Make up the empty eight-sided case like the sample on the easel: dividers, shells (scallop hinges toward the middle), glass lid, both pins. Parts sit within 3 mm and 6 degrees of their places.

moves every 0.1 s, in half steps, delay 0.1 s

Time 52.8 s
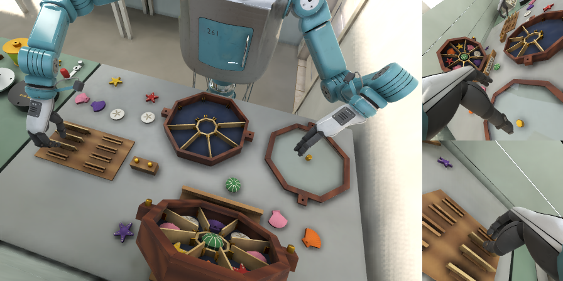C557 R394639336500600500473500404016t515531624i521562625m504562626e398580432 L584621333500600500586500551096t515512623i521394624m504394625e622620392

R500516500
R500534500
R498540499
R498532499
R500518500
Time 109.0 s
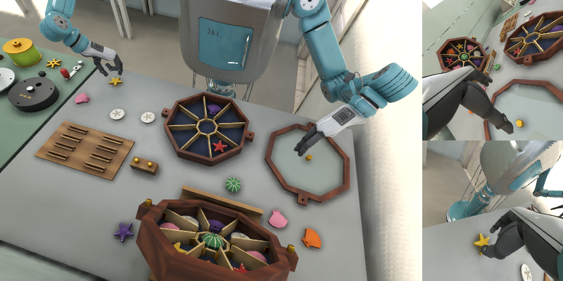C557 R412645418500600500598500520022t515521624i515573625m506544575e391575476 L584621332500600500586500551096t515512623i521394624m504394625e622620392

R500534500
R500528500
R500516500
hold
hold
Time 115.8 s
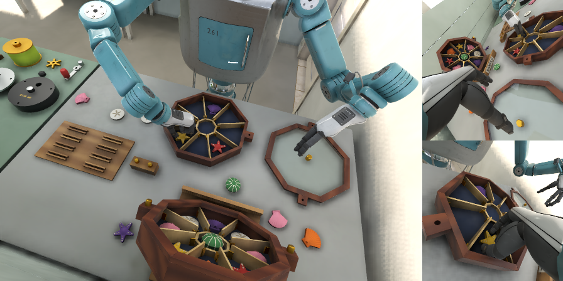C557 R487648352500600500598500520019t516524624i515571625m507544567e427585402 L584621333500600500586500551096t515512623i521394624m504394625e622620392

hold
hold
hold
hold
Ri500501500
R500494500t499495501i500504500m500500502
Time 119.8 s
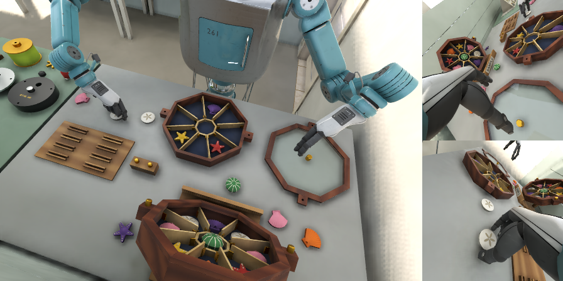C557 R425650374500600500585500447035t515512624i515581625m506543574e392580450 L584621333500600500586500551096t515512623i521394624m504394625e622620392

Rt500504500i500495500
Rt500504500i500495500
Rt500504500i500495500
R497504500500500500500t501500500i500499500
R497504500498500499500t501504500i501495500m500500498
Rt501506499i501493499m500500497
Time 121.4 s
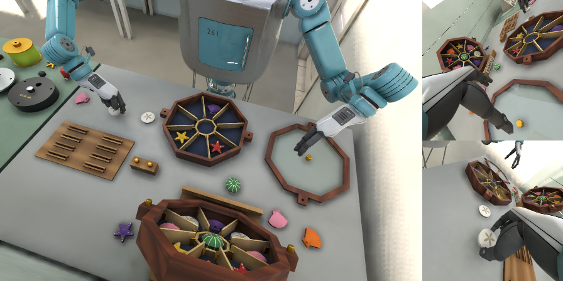C557 R428638373502600499591498459029t515516624i515576625m506543565e392575448 L584621333500600500586500551096t515512623i521394624m504394625e622620392

R610476497500466500500
R622496497500468500500e521496436
R624500498500468500500e528496426
R624500498500468500500e534498425
R624502498500470500500e544502418
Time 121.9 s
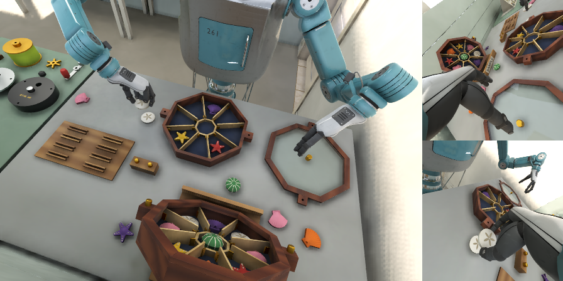C557 R458633373501600500599499489030t515516624i515576625m506544564e398574431 L584621333500600500586500551096t515512623i521394624m504394625e622620392

R625500497500470500500e555502414
R624500498500468500500e562502414
R624500498500468500500e571502416
R624500498500470500500e581504419
R625500497498470499500e592506424
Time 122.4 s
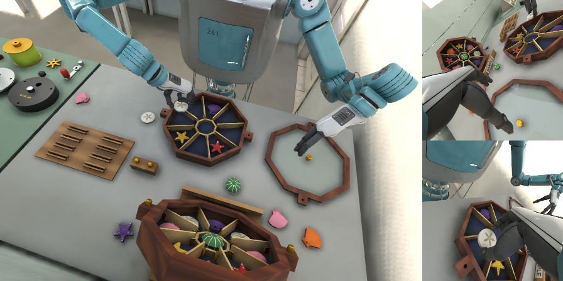C557 R494633373500600500598500520030t515516624i515576625m506544564e416575408 L584621332500600500586500551096t515512623i521394624m504394625e622620392

R624500498498468499500e600508430
R620504497500468500500e606512439
R610510497500472500500e604514451
R578522499500476500500e584520468
R544534501500482500500e551524486
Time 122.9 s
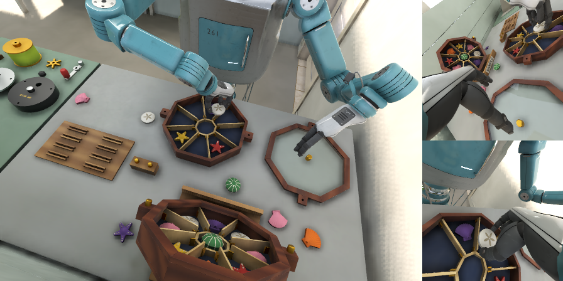C557 R521635372499600500590500544030t515516624i515576625m506544564e443578394 L584621332500600500586500551096t515512623i521394624m504394625e622620392

R517526500e525516494
R503510500498498499500
hold
hold
hold
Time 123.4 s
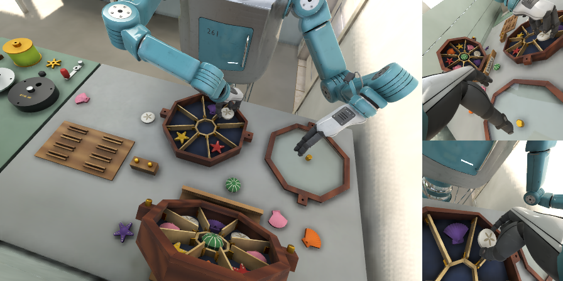C557 R525639372500600500587500549030t515516624i515576625m506544564e446580393 L584621333500600500586500551096t515512623i521394624m504394625e622620392

R498514496500502500500
R495528494
R494534495500502500500
R497530498
R498528499
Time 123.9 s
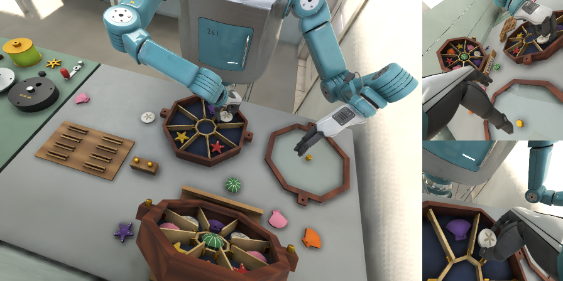C557 R524644371500600500588500548030t515516624i515576625m506544564e446584394 L584621332500600500586500551096t515512623i521394624m504394625e622620392

R500526500
R499516502
hold
hold
R500502500
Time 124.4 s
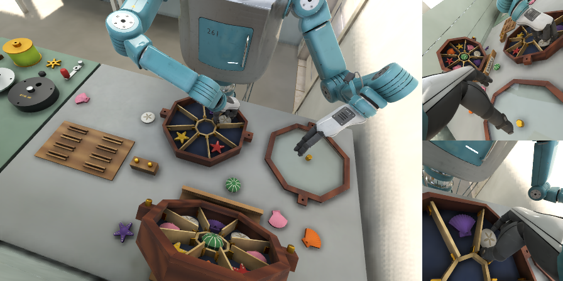C557 R524648371500600500588500548030t515516624i515576625m506544564e446586394 L584621333500600500586500551096t515512623i521394624m504394625e622620392

hold
Rt500504500i500496500
R498500499501500498500t500501500i500499500
R497500498504500495500t500499500i500501500
R497496498507500488500t500499500i500502500
R497494500510500480500t500498500i500502500
R500492500512500477500
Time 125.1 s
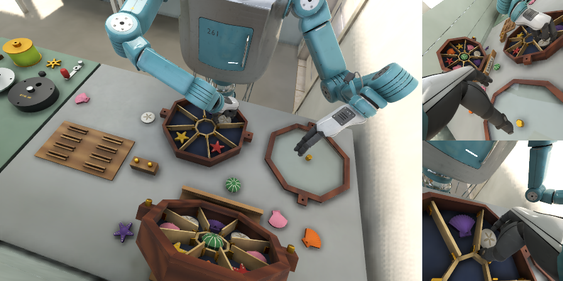C557 R524647371508600505587490548032t515514624i515579625m506544564e444590395 L584621333500600500586500551096t515512623i521394624m504394625e622620392

R502494501514500475500m500500501e490526510
R502494501514500475500i500501500
R502494501514500475500m500500501
R504496501511500478500
R506498502510500483500
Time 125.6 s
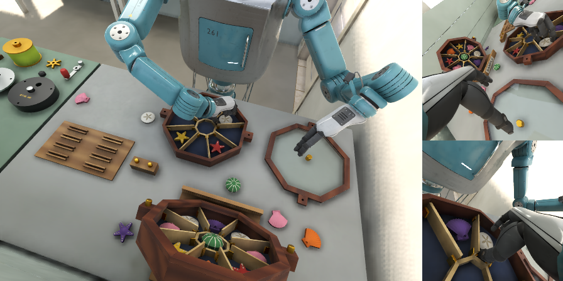C557 R525645372529594516583467545035t515512624i515580625m506544565e442597398 L584621333500600500586500551096t515512623i521394624m504394625e622620392

R506498505508500486500
R505500504504500491500t500502500
hold
hold
hold
hold
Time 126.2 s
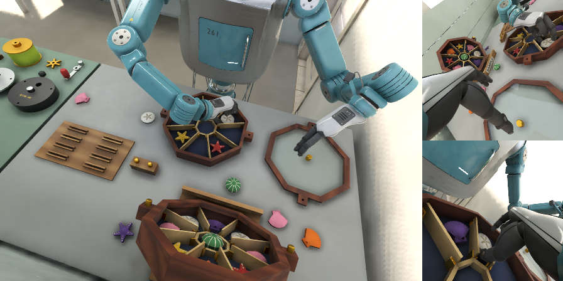C557 R526645372535591519580460544034t515513624i515580625m506544566e443600399 L584621333500600500586500551096t515512623i521394624m504394625e622620392

hold
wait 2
R497474498502502501500t500499500i500501500
R491448496503508502500t500497500i500503500
R471440496506526509500m500499504e444456508
R450452500508542519500m500499505
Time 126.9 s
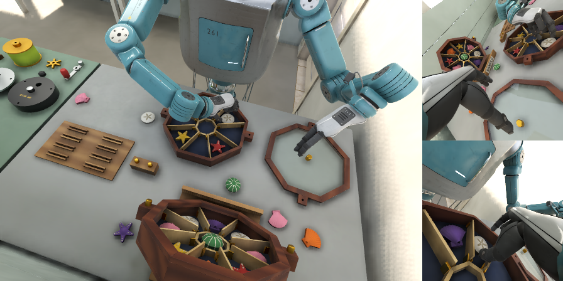C557 R525638372535592519583461539036t515512624i515581625m506544566e437594399 L585621332500600500586500551096t515512623i521394624m504394625e622620392

R424472501510552523500i500501500m500500506
R409490501512554521500m500500505
R399498501510556520500e406450562
R396498502507556520500
R399498501504556521500m500500501
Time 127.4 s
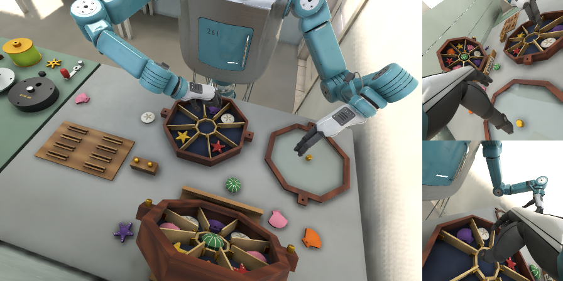C557 R502633372524596513597477492038t515511624i515583625m506543574e412581413 L584621332500600500586500551096t515512623i521394624m504394625e622620392

R399500501506556519500
R399500501504558518500e448446569
R399500501503558520500
R400498500501558518500
R400502500500558517500
